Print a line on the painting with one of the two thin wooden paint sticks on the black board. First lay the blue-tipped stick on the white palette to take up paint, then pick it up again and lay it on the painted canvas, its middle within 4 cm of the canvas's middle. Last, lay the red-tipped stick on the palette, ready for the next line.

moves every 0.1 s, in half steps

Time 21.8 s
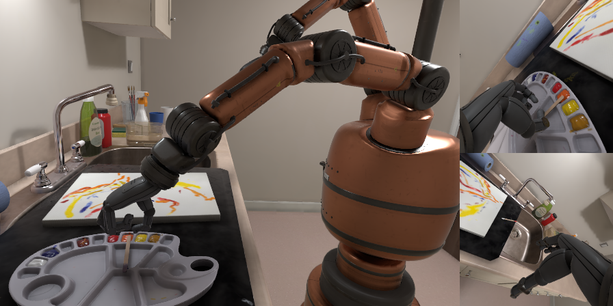C515 R516515491501600499404501528081t513490603i518589604m503590605r489590602e599431519 L461572362500600500596500527008t514475590i515446592m505464562r492466555e545491401

hold
hold
L498504504500504500500
L498510508500506500500
L497518514500510500500
L494522520500514500500
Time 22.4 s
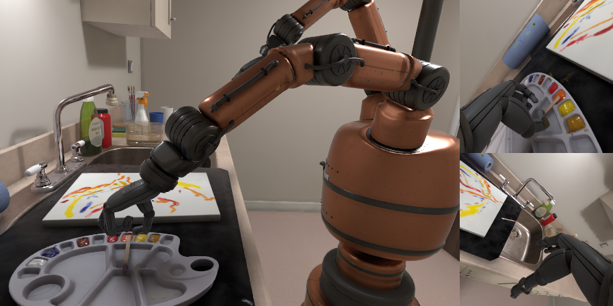C515 R516515491501600499404501528081t513490603i518589604m503590605r489590602e599431519 L461574364500600500597500523008t514475590i515446592m505464562r492466555e545493400

L495524518500512500500
L498526512500508500500
L499520506
L499512502500502500500
L499504502
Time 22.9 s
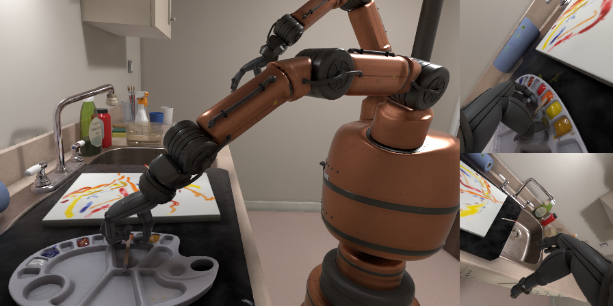C515 R516515491500600499404501528081t513490603i518589604m503590605r489590602e599431519 L460579367500600500599500516008t514475590i515446591m505464562r492466555e545499400

hold
Li500500501
Lt500495501i500504501
hold
Lt500496500i500504500
Li500505500
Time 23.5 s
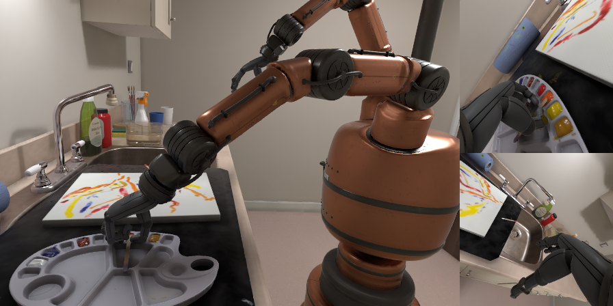C515 R516515491500600499404501528081t513490603i518589604m503590605r489590602e599431519 L459579367500600500599500516002t514471591i515450591m505464562r492466555e545499400

Lt500498500
Lt500498500i500504500
Lt500497500i500504500
Lt500499500i500502500
Lt500499499
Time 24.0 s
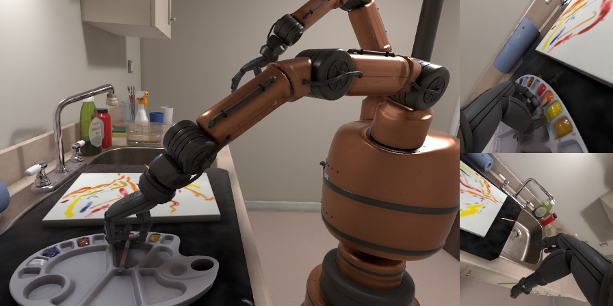C515 R516515491500600499404501528081t513490603i518589604m503590605r489590602e599431519 L459579367500600500599500516000t514469591i516454592m506464562r492466555e545499400

Lt501497498i501503498m500500498r500500498
Lm500500497
Lt501495498i501504498r500500497
Lm500500497
hold
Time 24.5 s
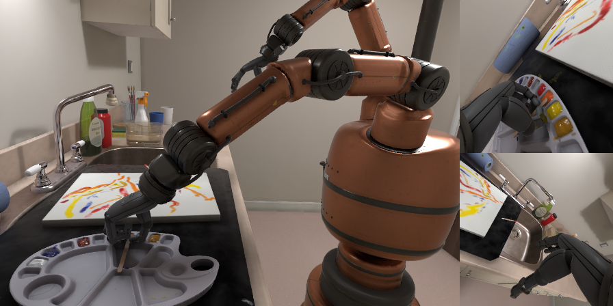C515 R516515491500600499404501528081t513490603i518589604m503590605r489590602e599431519 L460579367500600500599500516000t515469590i516454591m506464558r492466552e545499400

Lt500496498m500500497r500500498
hold
hold
Lm500499498r500499498
Le504504488
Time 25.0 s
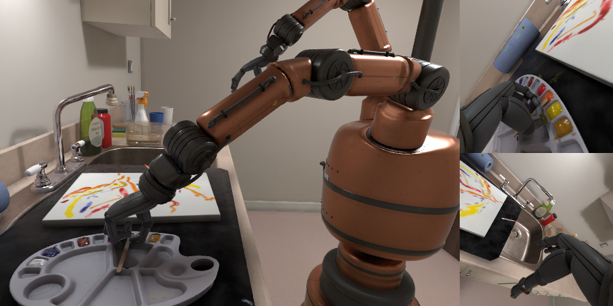C515 R516515491500600499404501528081t513490603i518589604m503590605r489590602e599431519 L459579367500600500599500516000t515469590i516454591m506463555r492465549e545499400

hold
L501504498e507506486
L501500498e510502485
L501494498e504496493
L500484500e501486498
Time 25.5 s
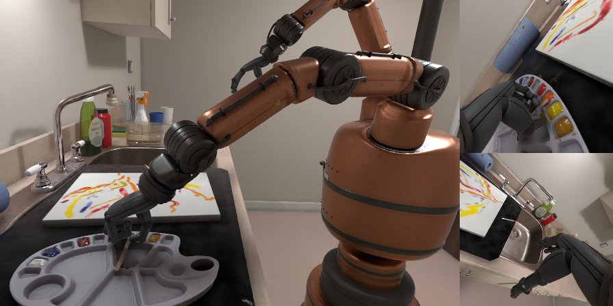C515 R516515491501600499404501528081t513490603i518589604m503590605r489590602e599430519 L459579367500600500599500516000t514470590i516455591m506463554r492465549e547499397

L502468501
L500460513
L493452535500496500500
L488462563500492500500
L485476587500490500500
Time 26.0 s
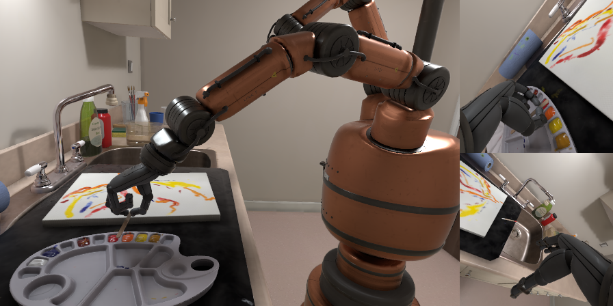C515 R516515491500600499404501528081t513490603i518589604m503590605r489590602e599431519 L457569376500600500598500519000t514469590i516455591m506463554r492465549e546487401

L483490599500488500500
L481498603500488500500
L481500603500490500500
L483500604501490498500
L481500603501490498500
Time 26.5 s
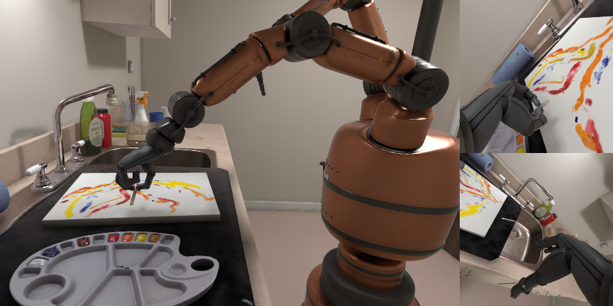C515 R516515491501600499404501528081t513490603i518589604m503590605r489590602e599431519 L452568404500600501596500529000t514469590i516455591m506463554r492465549e539480423

L481500603500490500500
L482504601498490499500
L483514599498488499500
L485528585500490500500
L489542560500492500500
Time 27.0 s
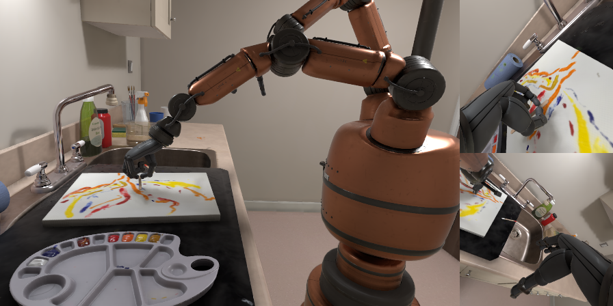C515 R516515491501600499404501528081t513490603i518589604m503590605r489590602e599431519 L446573429500600500592500538000t514469590i516455591m506463554r492465549e536487447

L495544531
L498534512
L500518500
L501506498
hold
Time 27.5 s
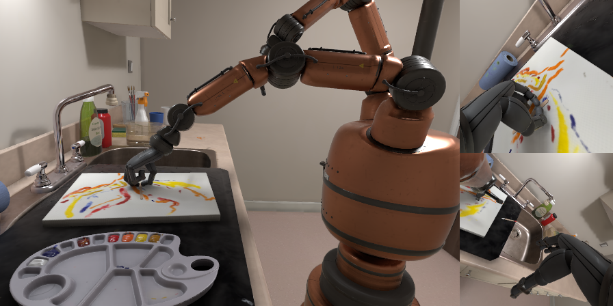C515 R516515491500600499404501528081t513490603i518589604m503590605r489590602e599431519 L446579431500600500592500539000t514470590i516455591m506463554r492465549e536495450

hold
Lt502496498r500499499
L501500498t501495498r500499500
Lt500498499i500501499r500500501
Lt500501500i500499500r500501501
Lt500504500i500497500r500501500
L502498501t500506500i500494500
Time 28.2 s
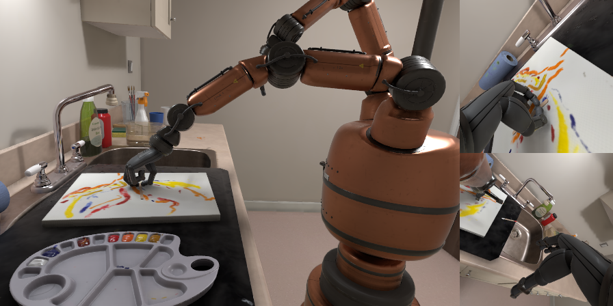C515 R516515491501600499404501528081t513490603i518589604m503590605r489590602e599431519 L446579431500600500592500539000t514471590i516454591m506463554r492465549e536495450

Lt500506500i499491500m500501504r500501503
Lt500503500m500500505r500501505
L500500500i499497500m500500505
Li499500501m500500504r500500503
Lr500500502
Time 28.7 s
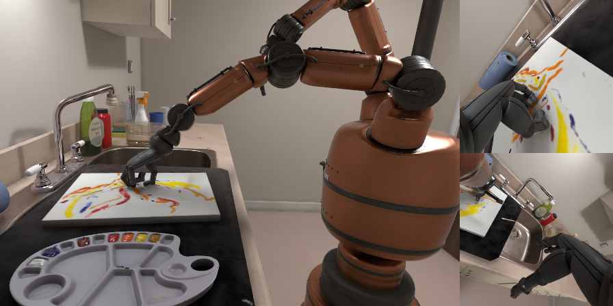C515 R516515491501600499404501528081t513490603i518589604m503590605r489590602e599431519 L446578431500600500592500539008t514476590i515446591m506463561r492466554e536494450

Lm500500502
Lt500499500
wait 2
Le501494489
Le497492476
hold
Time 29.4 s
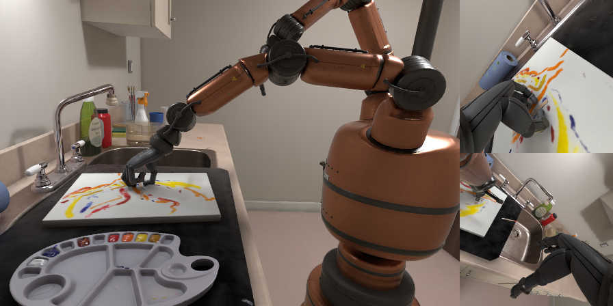C515 R516515491501600499404501528081t513490603i518589604m503590605r489590602e599431519 L446578431500600500592500539007t514475590i515447591m506463562r492466555e536493448

Le500494482
Le499494477
Le499496477
Le500496478
Le499498479
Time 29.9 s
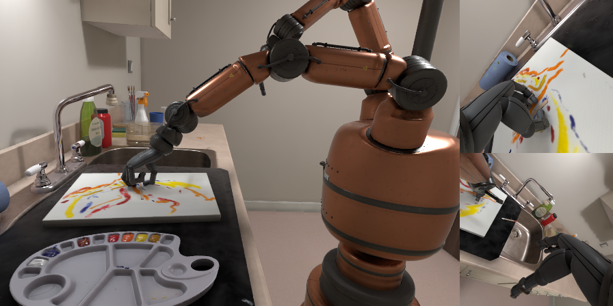C515 R516515491500600499404501528081t513490603i518589604m503590605r489590602e599431519 L446579431500600500592500539007t514475590i515447591m506463562r492466555e535492442

L501498498i499499501e500496473
Le498500474
Le499502472
Li500499500e499504470
Le499506470
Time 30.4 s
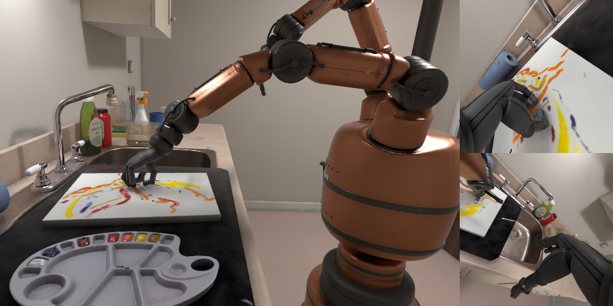C515 R516515491501600499404501528081t513490603i518589604m503590605r489590602e599431519 L446578431500600500592500539007t514474590i515446592m506463562r492466555e535492435

L500498500t500501501e500506473
L500490500e501498480
L499480502502498501500t500501500e504486493
L499468520505496503500e503474506
L497460541511494506500e504468513
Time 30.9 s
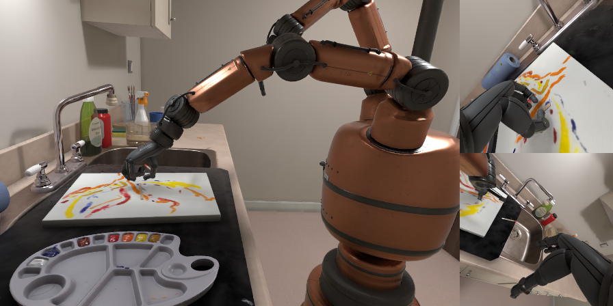C515 R516515491501600499404501528081t513490603i518589604m503590605r489590602e599431519 L445573434499600503591500541009t514476590i515445592m506463562r492466555e536490432

L494466569518492509500e501476523
L494482587520490510500e500490536
L492494597521490511500
L491498601521490511500
L491500601521488511500
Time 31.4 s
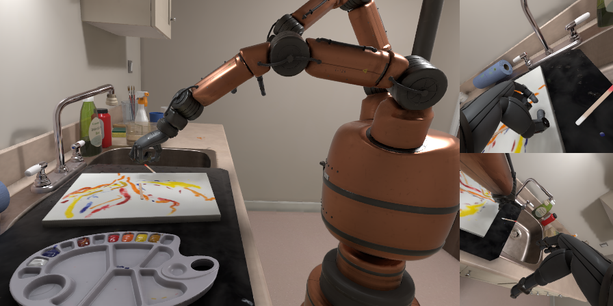C515 R516515491501600499404501528081t513490603i518589604m503590605r489590602e599430519 L443570456489598519588501548009t514476590i515445592m506463562r492466555e536487442

L491504596521488511500
L494512582520490510500
L494520564515492510500
L494518542510494507500
L498514526507496504500e499524506
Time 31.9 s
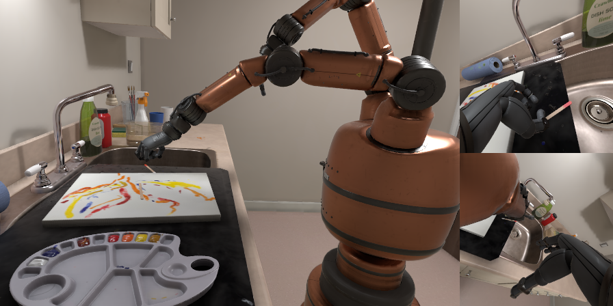C515 R516515491501600499404501528081t513490603i518589604m503590605r489590602e599430519 L440573476478592532583500556009t514476590i515445592m506463562r492466555e536495454

L499506511e500512500
L500502500502500501500e498504499
hold
hold
L502510501
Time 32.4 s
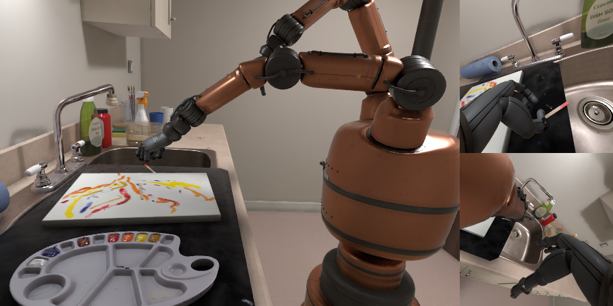C515 R516515491500600499404501528081t513490603i518589604m503590605r489590602e599430519 L440574478477591534583500556009t514476590i515445592m506463562r492466555e536496454

L503522504500502500500
L503536504
L502540501500504500500
L503534499
L500520500
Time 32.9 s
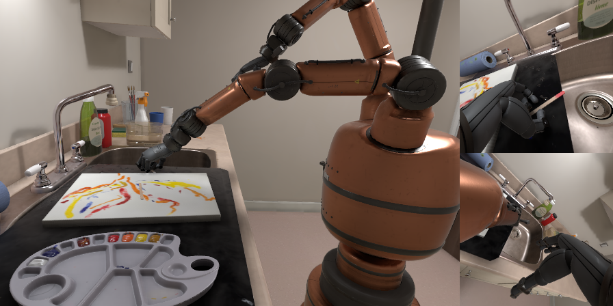C515 R516515491501600499404501528081t513490603i518589604m503590605r489590602e599430519 L440583478478591534584500554009t514476590i515446591m506463562r492466555e536503454

L500508500
L502508501
hold
Lt500500501
hold
L502506501
L502504501t500496501i500504501
hold
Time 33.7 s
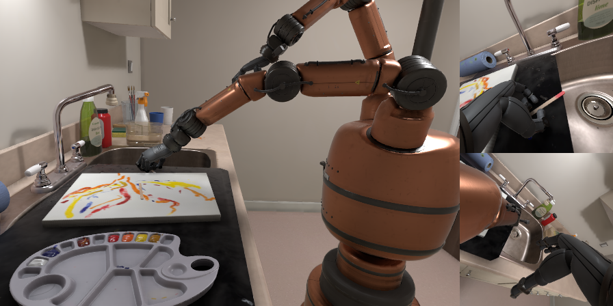C515 R516515491500600499404501528081t513490603i518589604m503590605r489590602e599430519 L440583478478591534584500554007t515475590i515447591m506463562r492466555e536504454

L502504501i501505500
Lt500498500i501505500
Li500505500
Lt499498500i500505500
Lt499497500i500505500
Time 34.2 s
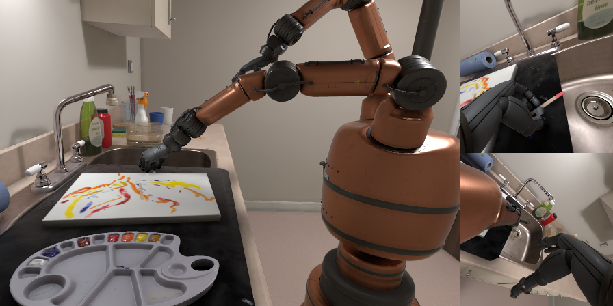C515 R516515491500600499404501528081t513490603i518589604m503590605r489590602e599430519 L440583478478591534584500554000t515471590i516454592m506463562r492466555e536504454

Lt499496500
Lt499499499i500501499
Lt500497498i501503497m500500498r500500498
Li501504497m500500497
Lt500496498r500500497
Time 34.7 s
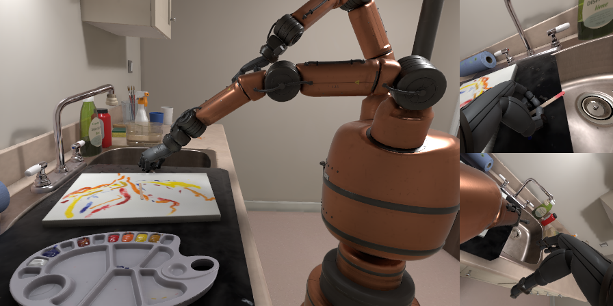C515 R516515491500600499404501528081t513490603i518589604m503590605r489590602e599430519 L440583478478591534584500555000t515470590i516455591m506463560r492466554e536504454

Lm500500497
hold
Lm500500497r500500498
L502502501
L502496501
L502488501m500500498r500499498
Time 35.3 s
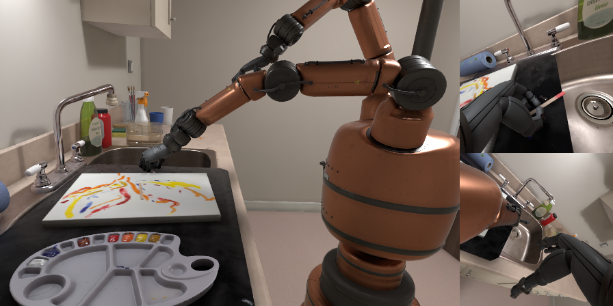C515 R516515491501600499404501528081t513490603i518589604m503590605r489590602e599430519 L440583478478591534584500555000t515470590i516455591m506463556r492466550e536504454

L500474500t500497499
L502460496t500498499i500503499r500499499
L505446478m500500501r500500501
L509440457m500500502
L513454430
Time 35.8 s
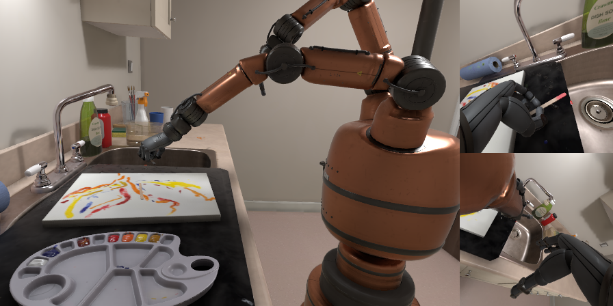C515 R516515491501600499404501528081t513490603i518589604m503590605r489590602e599430519 L441572474478591534584500555000t515471590i516456592m506463556r492465550e536490452

L515474409
L517488398500502500500e503456454
L518496395e504466462
L518500395
L519500397e504486502
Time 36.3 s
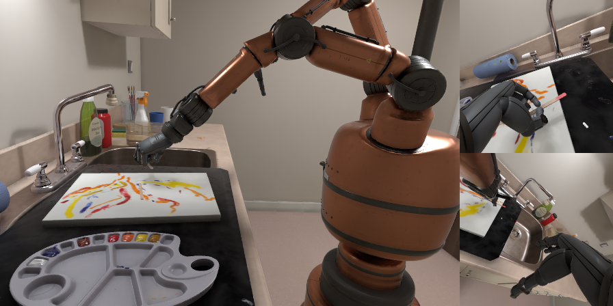C515 R516515491501600499404501528081t513490603i518589604m503590605r489590602e599431519 L446569447478591535584500554000t515471590i516456592m506463556r492465550e538479442

L518500395500502500500
L518498399
L517498394e500498462
L517500392e500502457
L518500395499502502500
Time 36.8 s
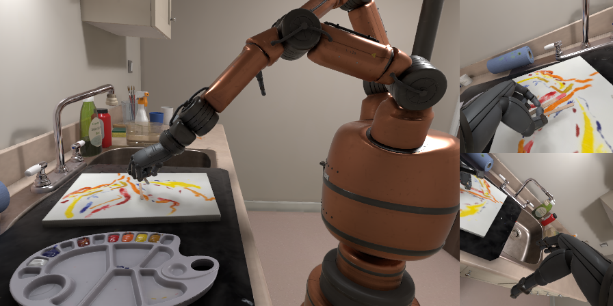C515 R516515491500600499404501528081t513490603i518589604m503590605r489590602e599430519 L451568419479591535585499553000t515471590i516456592m506463556r492465550e538478435

L518498395
L517498396
L517500396
L517500396
L516498396500502500500
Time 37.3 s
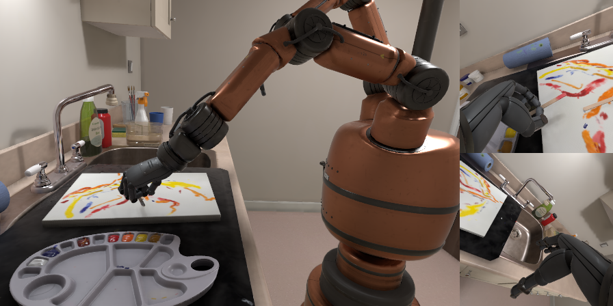C515 R516515491501600499404501528081t513490603i518589604m503590605r489590602e599430519 L457569391479591535585500552000t515471590i516456592m506463556r492465550e540481419

L517498396
L518502395
L516510400
L515524409499502502500
L512538434
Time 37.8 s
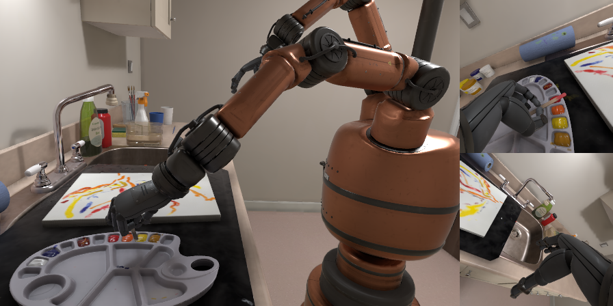C515 R516515491500600499404501528081t513490603i518589604m503590605r489590602e599430519 L462571364479591535586500551000t515471590i516456592m506463556r492465550e544494404

L507544461
L502536483
L500522496
L500510500
hold
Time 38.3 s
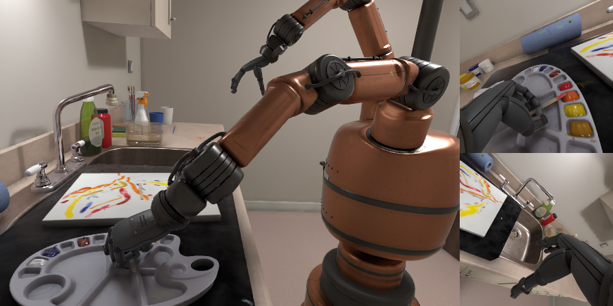C515 R516515491501600499404501528081t513490603i518589604m503590605r489590602e599430519 L463579359479591535586500551000t515471590i516456592m506463556r492465550e546505399

hold
hold
Lt500499499i500501499
Lt500499500i500501500
Lt500502500i500498500
Lt500505500i499495500
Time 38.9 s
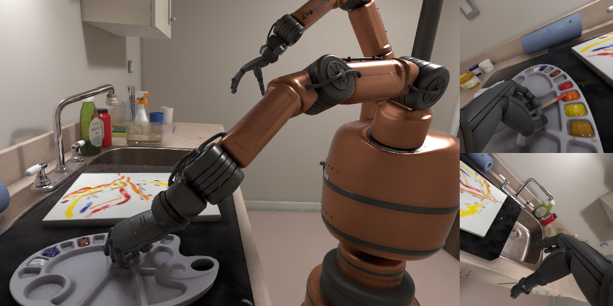C515 R516515491501600499404501528081t513490603i518589604m503590605r489590602e599430519 L463579359479591535586500551000t515471590i516455592m506463556r492465550e546505399

Lt500506500i499491500m500500502r500500501
Lt500503500r500501503
Lm500500504r500501504
Lm500500504r500500504
L500494500
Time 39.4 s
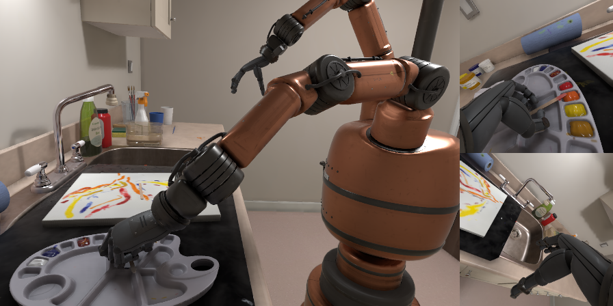C515 R516515491501600499404501528081t513490603i518589604m503590605r489590602e599430519 L463579359479591535586500551008t515475590i515447592m506463560r492466553e546505399

L500486500
L504470502t499511501i499488500r500500501
L509452505t498517506i498478507
L520438513t499520511i498473512
L537428519t499522512i499478510
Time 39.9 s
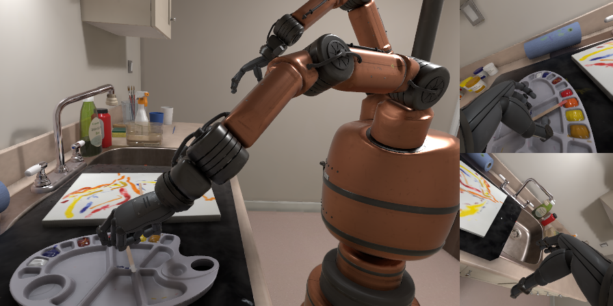C515 R516515491501600499404501528081t513490603i518589604m503590605r489590602e599430519 L465570360479591535586501551035t513491597i512424601m506463562r492466555e545493402

L549424527t502519507
L554422530t500511501i501495500
L553430528t499505499
L545442521
L532458517
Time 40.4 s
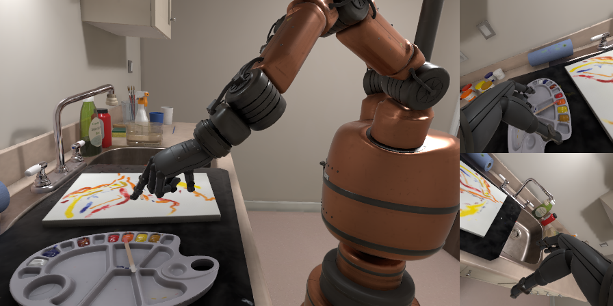C515 R516515491501600499404501528081t513490603i518589604m503590605r489590602e599430519 L477551367478591535586501551060t513510603i513411604m506463562r492466556e551465407

L521472511
L513486505499500497500
L504494502
L500498500
hold
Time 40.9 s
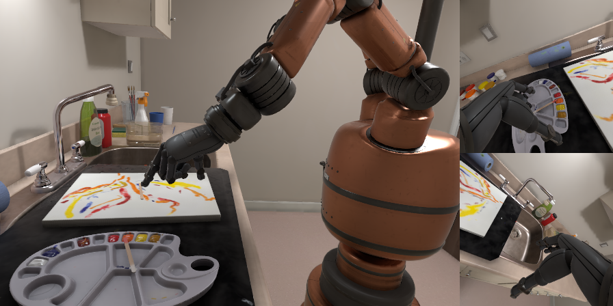C515 R516515491501600499404501528081t513490603i518589604m503590605r489590602e599430519 L480547368479591535586500551061t513510603i513411604m506463562r492466556e553460409

hold
hold
hold
hold
hold
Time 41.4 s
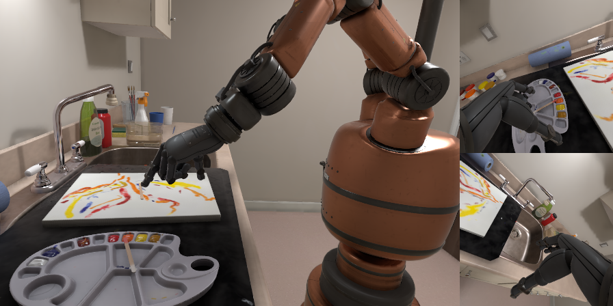C515 R516515491501600499404501528081t513490603i518589604m503590605r489590602e599430519 L480547368479591535586500551061t513510603i513411604m506463562r492466556e553460409

hold
hold
hold
hold
hold
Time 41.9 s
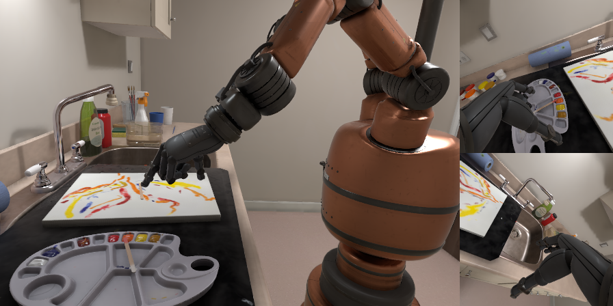C515 R516515491501600499404501528081t513490603i518589604m503590605r489590602e599430519 L480547368479591535586500551061t513510603i513411604m506463562r492466556e553460409

done
